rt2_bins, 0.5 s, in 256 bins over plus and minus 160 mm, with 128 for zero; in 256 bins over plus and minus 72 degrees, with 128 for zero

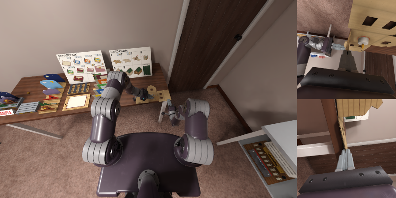R 523 -199 9, 99 13 0, -1 6 100, 1. L 514 -31 82, 11 -76 -64, 99 12 2, 2. Base. Head 0 57. Camera 13 -1 837, 54 0 -84, 0 -100 0

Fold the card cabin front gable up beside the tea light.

0 127 140 159 78 122 130 255 128 128 128 128 128 128 255 128 128 128 128 128
